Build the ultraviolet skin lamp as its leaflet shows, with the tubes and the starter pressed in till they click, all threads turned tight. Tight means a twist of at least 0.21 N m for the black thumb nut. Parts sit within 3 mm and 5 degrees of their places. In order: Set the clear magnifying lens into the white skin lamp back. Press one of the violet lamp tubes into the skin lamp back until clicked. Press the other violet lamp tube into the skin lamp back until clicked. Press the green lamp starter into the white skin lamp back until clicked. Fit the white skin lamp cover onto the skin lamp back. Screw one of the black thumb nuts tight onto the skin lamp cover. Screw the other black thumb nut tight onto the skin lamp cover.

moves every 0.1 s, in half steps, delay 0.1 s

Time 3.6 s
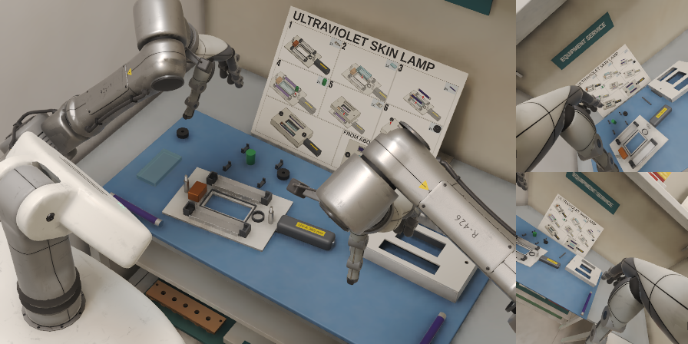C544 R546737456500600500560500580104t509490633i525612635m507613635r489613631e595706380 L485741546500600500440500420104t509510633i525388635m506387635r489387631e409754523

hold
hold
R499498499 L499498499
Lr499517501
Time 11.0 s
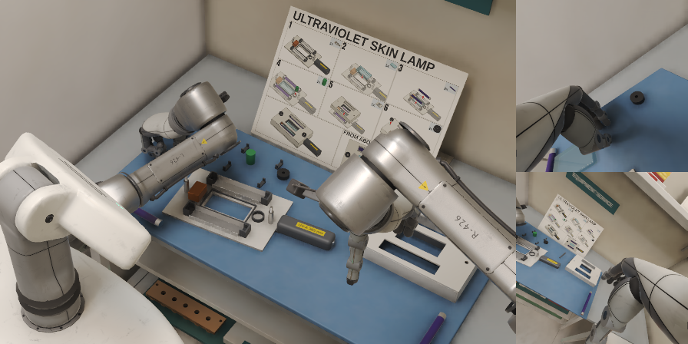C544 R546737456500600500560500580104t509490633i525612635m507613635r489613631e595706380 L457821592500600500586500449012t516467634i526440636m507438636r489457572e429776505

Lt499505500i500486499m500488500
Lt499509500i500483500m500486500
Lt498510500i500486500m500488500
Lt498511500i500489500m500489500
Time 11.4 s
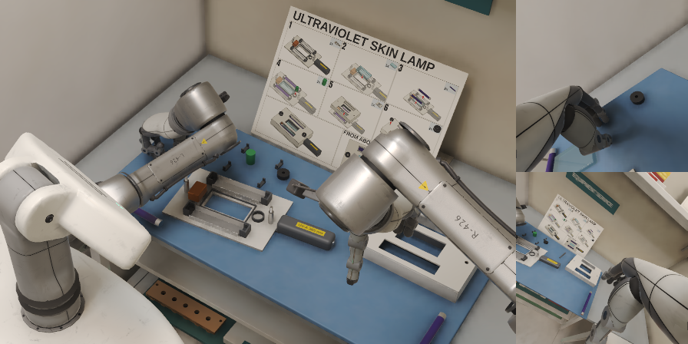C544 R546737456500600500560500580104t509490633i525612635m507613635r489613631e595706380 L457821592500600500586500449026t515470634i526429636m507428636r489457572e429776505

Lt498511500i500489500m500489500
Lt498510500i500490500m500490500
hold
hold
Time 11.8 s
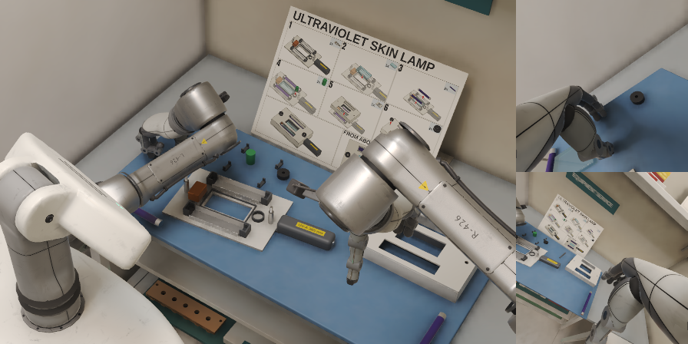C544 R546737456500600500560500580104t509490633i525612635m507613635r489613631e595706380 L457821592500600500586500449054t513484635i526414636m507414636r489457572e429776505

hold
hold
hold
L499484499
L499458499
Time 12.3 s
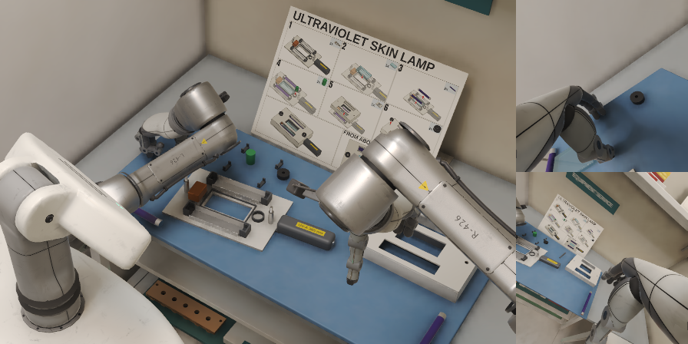C544 R546737456500600500560500580104t509490633i525612635m507613635r489613631e595706380 L457821592500600500586500449060t512487634i526411636m507411636r489457572e429776505

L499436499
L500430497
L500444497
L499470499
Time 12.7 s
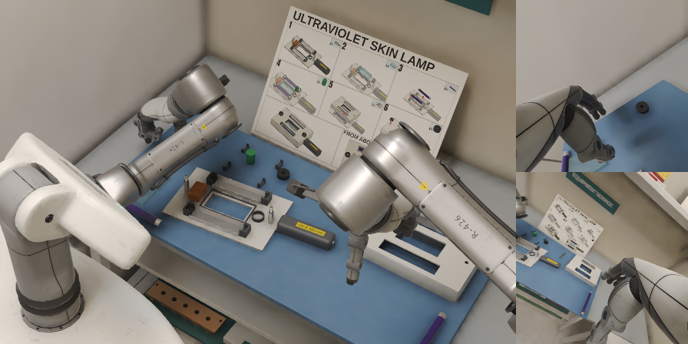C544 R546737456500600500560500580104t509490633i525612635m507613635r489613631e595706380 L457809592500600501586500448060t512487634i526411636m507411636r489457572e428775507

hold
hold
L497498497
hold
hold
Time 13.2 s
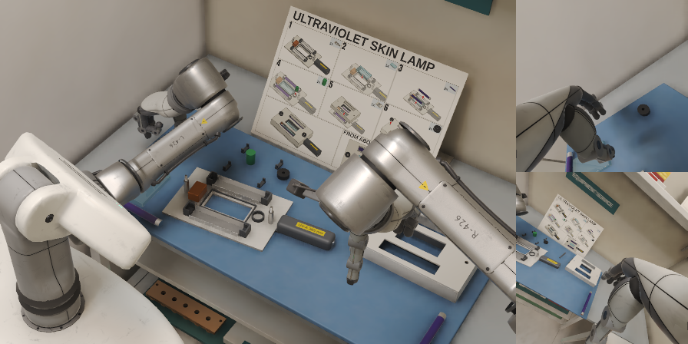C544 R546737456500600500560500580104t509490633i525612635m507613635r489613631e595706380 L457807592500600500586500448060t512487634i526411636m507411636r489457572e428774507

L499498499
L497496497
L494484486
L488470472500498500500
L484474451
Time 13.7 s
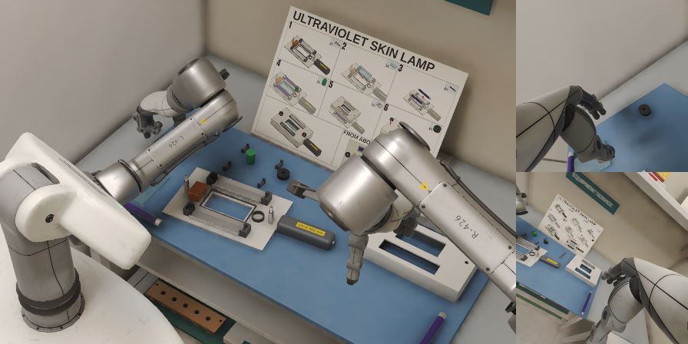C544 R546737456500600500560500580104t509490633i525612635m507613635r489613631e595706380 L456806591500600500586500449060t512487634i526411636m507411636r489457572e428774507

L480490435e509548450
L478514439e526552436
L485528455499498501500e526538447
L493524476e514518472
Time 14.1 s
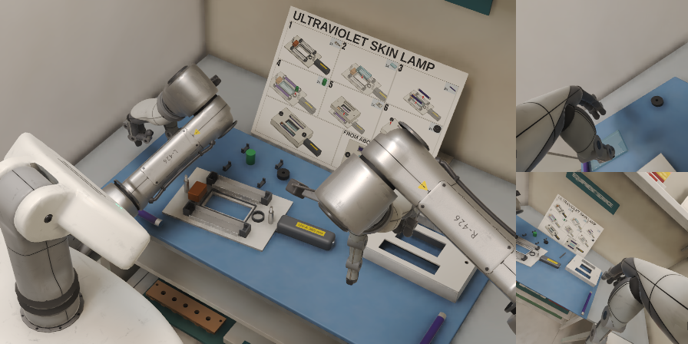C544 R546737456500600500560500580104t509490633i525612635m507613635r489613631e595706380 L453803580501600501586500449060t512487634i526411636m507411636r489457572e428783498

L496512490e508506491
hold
hold
L499520496500502500500
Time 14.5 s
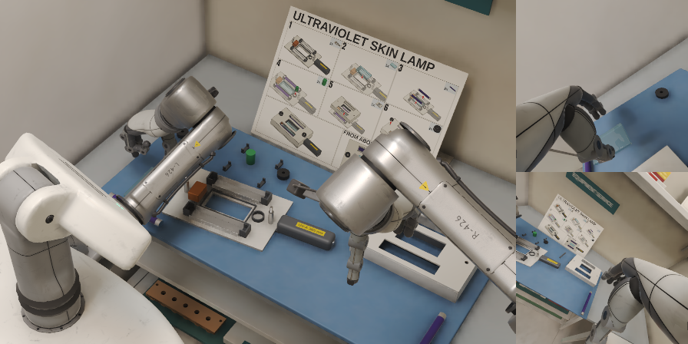C544 R546737456500600500560500580104t509490633i525612635m507613635r489613631e595706380 L452807577500600500587500450060t512487634i526411636m507411636r489457572e429786494

L499544496500504500500
L499554496
L499548499
L499536499
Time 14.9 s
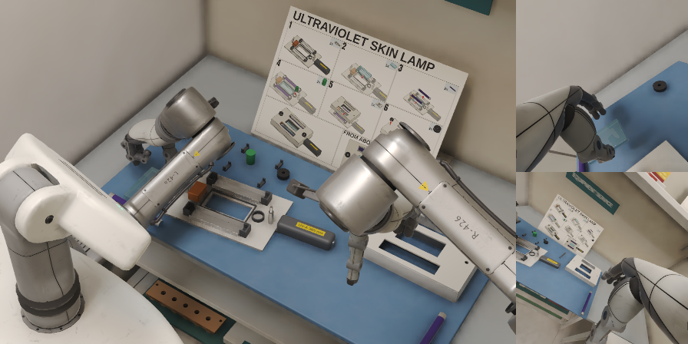C544 R546737456500600500560500580104t509490633i525612635m507613635r489613631e595706380 L452813577500600500586500448060t512487634i526411636m507411636r489457572e428788492

L499524499t501497500i500502500m500502500
L499514499t501494500i500505500m500505500
L499508499m500505500
Lt501495500i500505500m500505500
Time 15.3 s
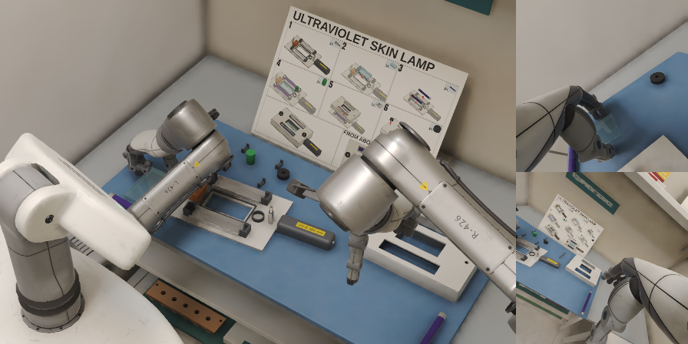C544 R546737456500600500560500580104t509490633i525612635m507613635r489613631e595706380 L452820577500600500586500448057t513485634i526412636m507412636r489457572e428790491

Lt501496500i500505500m500505500
Lt501496500i500505500m500502500
Lt500495499i500502500m500502499r500500499
Lt501486497i499505499m500506498r500500497
Lt502478495i499510498m499510497
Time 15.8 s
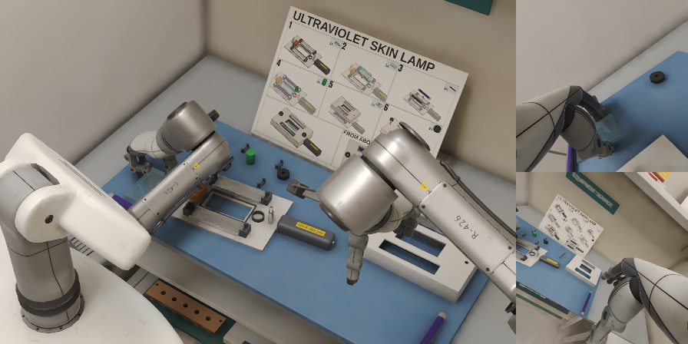C544 R546737456500600500560500580104t509490633i525612635m507613635r489613631e595706380 L452821577500600500586500448047t513481635i526418636m507417636r489457572e428790490

L499494499t502477495i499511498m499511497r500500497
L501466496500506500500t502477495i499513498m499513497r500500497
L507434493503516500500t502477495r500500497
L520414489503536500500t502477495m500512497r500500497
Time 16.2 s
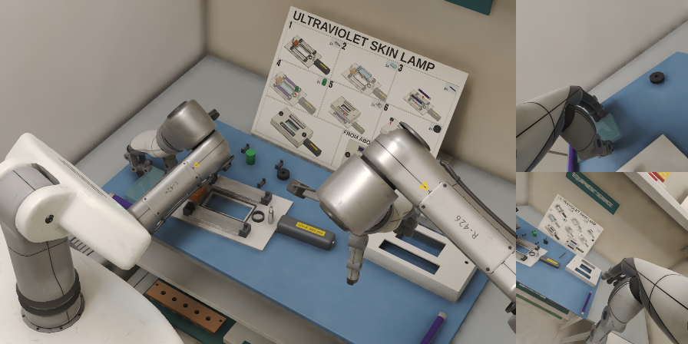C544 R546737456500600500560500580104t509490633i525612635m507613635r489613631e595706380 L452819577500600500585500447044t514479634i526418635m507418635r489457567e428790491

L534414480504556501500t502476494r500499497e473504504
L555434470506568500500t502476494i499511498r500499497e473510496
L575458461507570499500t502476494r500499497e482514487
L584480457506570497500t501476494e487516482
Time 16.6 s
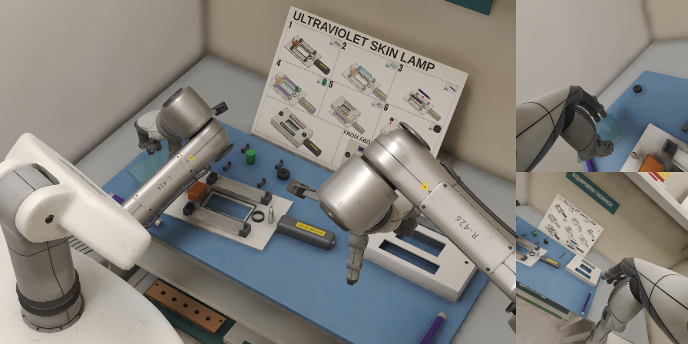C544 R546737456500600500560500580104t509490633i525612635m507613635r489613631e595706380 L459802573500600504561503421044t514479634i526419635m507418635r489456563e423791490

L589492455506570497500t501476494r500499498e486514483
L590500454504570496500t501476494e484512485
L590502454504570493500t501476494r500498499e483510489
L586514455504570493500t501476494
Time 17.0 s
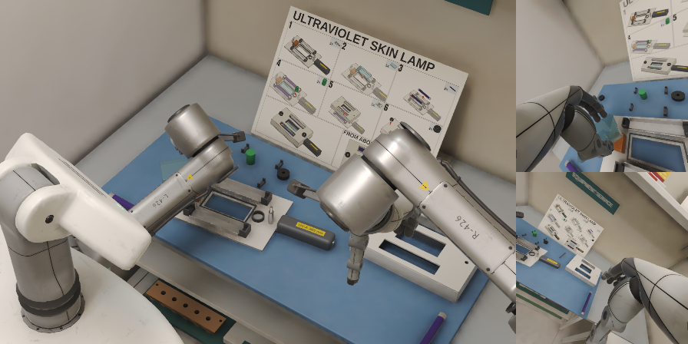C544 R546737456500600500560500580104t509490633i525612635m507613635r489613631e595706380 L478800565504600507515507401044t514479634i526419635m507418635r489455561e420794487

L579528460504570493500t501476494
L561538470501560493500t501476494
L539542480501546493500t501476494
L520528489500526494500t501476494
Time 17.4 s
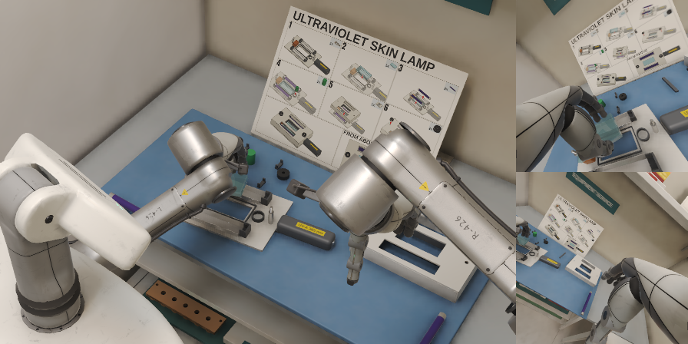C544 R546737456500600500560500580104t509490633i525612635m507613635r489613631e595706380 L495805557510599506469509406044t514479634i526419635m507418635r489453560e415796485

Lt501476494
L499500499t501476494
Lt501476494
Lt501476494
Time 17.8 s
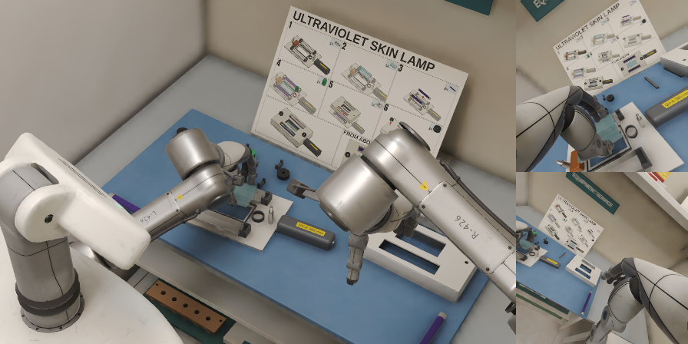C544 R546737456500600500560500580104t509490633i525612635m507613635r489613631e595706380 L497809555512599505458510410044t514479634i526419635m507418635r489453560e413797485

Lt501476494
Lt501476494
L497500500t501476494
Lt501476494
L497498500t501476494
Lt501476494
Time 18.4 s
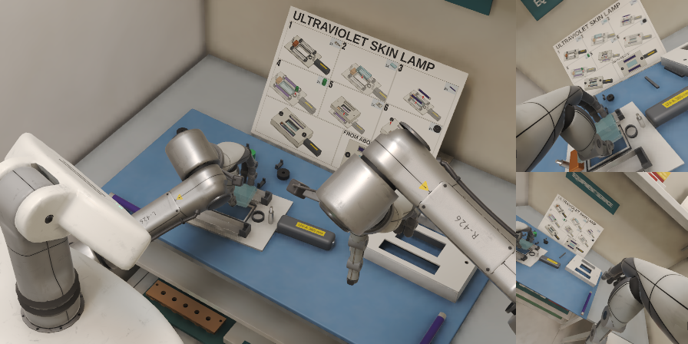C544 R546737456500600500560500580104t509490633i525612635m507613635r489613631e595706380 L497809556513599505458510410044t514479634i526419635m507418635r489453560e413797485

Lt501476495
L497506497t501476495
L494522494t501476494
L494530494t501476494
L494526497t501476494
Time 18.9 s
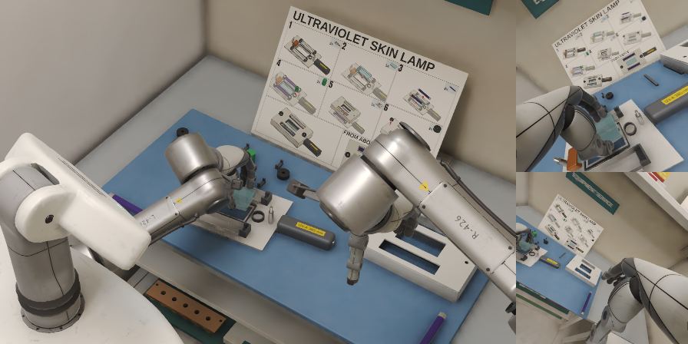C544 R546737456500600500560500580104t509490633i525612635m507613635r489613631e595706380 L497812555513599505458510410044t514479634i526419635m507418635r489453560e412797484

L497518500t501476494
L499512499t501476494
L494504497t501476494
L489500497t501476494
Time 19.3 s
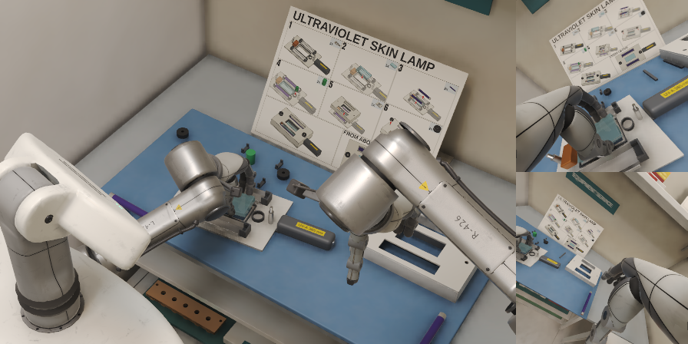C544 R546737456500600500560500580104t509490633i525612635m507613635r489613631e595706380 L497816555513599505458510410044t514479634i526419635m507418635r489453560e411798482

L487500499499500501500t501476494
L494502500492502506500t501477494
L499504504489502509500t501477495i498512498
L500504506489500509500t500477495
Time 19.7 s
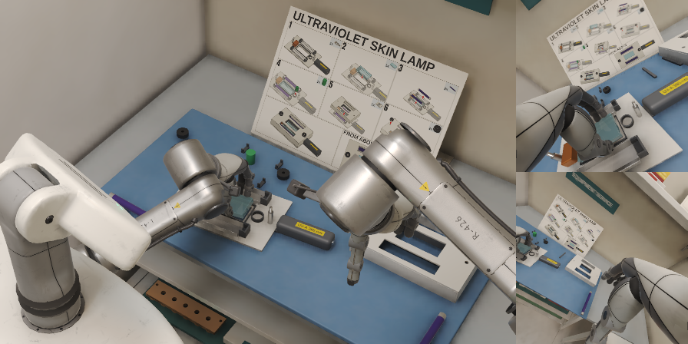C544 R546737456500600500560500580104t509490633i525612635m507613635r489613631e595706380 L496817555511599501457506410044t514479634i526418635m507418635r489453560e411798482

L500502503493500507500t500488498i499506499m500506499
Lt500499500i501500500m501500500
Lt500500499i501499500m500499500
Lt500500499i500499500m500499500
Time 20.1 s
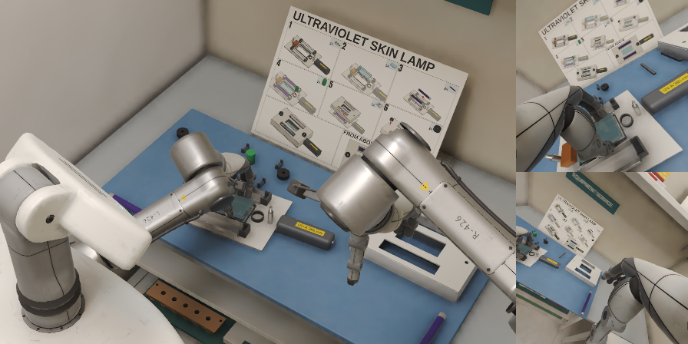C544 R546737456500600500560500580104t509490633i525612635m507613635r489613631e595706380 L496818555507600497457500410047t514480634i526417636m508417636r489453560e413796485

Lt500501500
Li500499500m500499500
Lt499505501i500496500m500496500r500502505
Lt499504500i500497500m499497500
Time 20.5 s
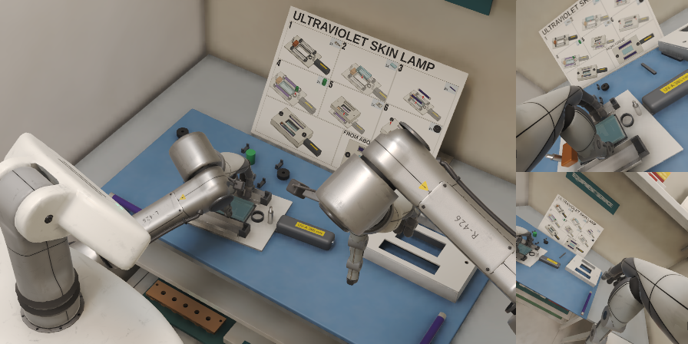C544 R546737456500600500560500580104t509490633i525612635m507613635r489613631e595706380 L496817555507600497457500410049t513481634i526416636m508416636r489453560e413796485

Lm499499500r500501506
Lr500501506
L497490500r500501505
L497476500
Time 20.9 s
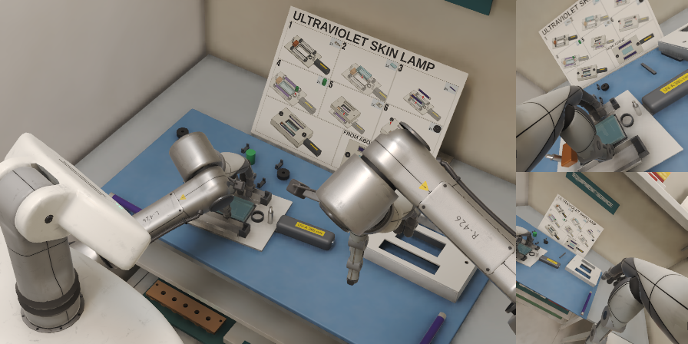C544 R546737456500600500560500580104t509490633i525612635m507613635r489613631e595706380 L496817555507600497457500410055t513485634i526414636m507414636r489456569e413796485

L499460499501500504500
L500448497504500510500r500500501
L503454497506500511500
L501476499
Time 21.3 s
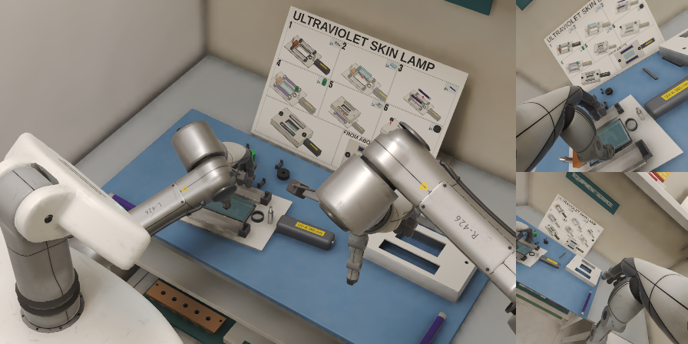C544 R546737456500600500560500580104t509490633i525612635m507613635r489613631e595706380 L496810555504600499457500410055t513485634i526414636m507414636r489456571e415794488

L499492499500500503500
hold
hold
L473478499500502500500t501497500i500504500m500504500e482494513
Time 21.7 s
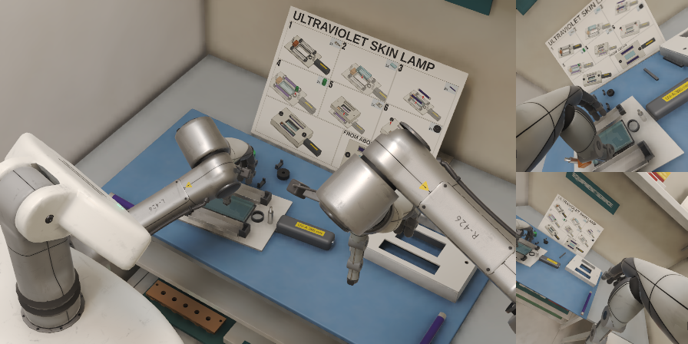C544 R546737456500600500560500580104t509490633i525612635m507613635r489613631e595706380 L496808555500600500457500410055t513485634i526414636m507414636r489456571e417793489

L446460498500506500500t501493500i500507500m500508500
L411466499500508500500t502490500i500510500m500510500
L387484498500510500500t502489500i500511500m500506500
L371494497500510500500t500497500i500506500m500506500
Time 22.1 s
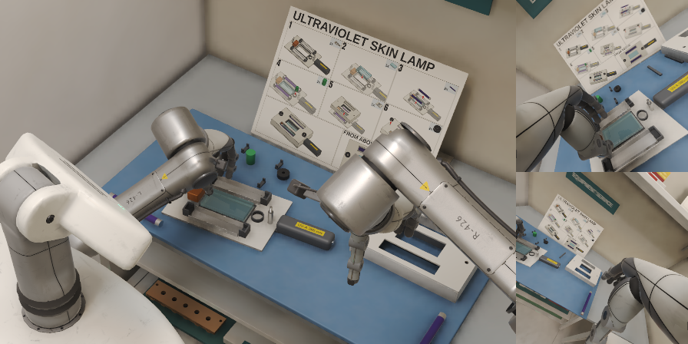C544 R546737456500600500560500580104t509490633i525612635m507613635r489613631e595706380 L483802555500600500453500412038t514477634i526422636m507423636r489456571e409793491

L368498497499512501500t500498500i500504500
L370502498499512501500t500501500m500501500
L376506498499510501500t500494499i499504499m500503499r500500499
L398518498500508500500t500499500i499500500m500501500r500501500
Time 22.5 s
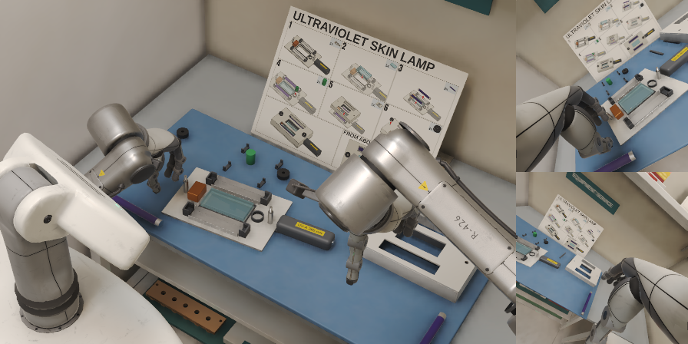C544 R546737456500600500560500580104t509490633i525612635m507613635r489613631e595706380 L457802555500600501446501416030t515474634i526428636m507427636r489456571e386795486

L428530496500506500500i499500500m500501500
L462522499500504500500t500493499i500503500m500504499r500500499
L487508499t500499500i501499500m501500500r500499500
Lm500499500
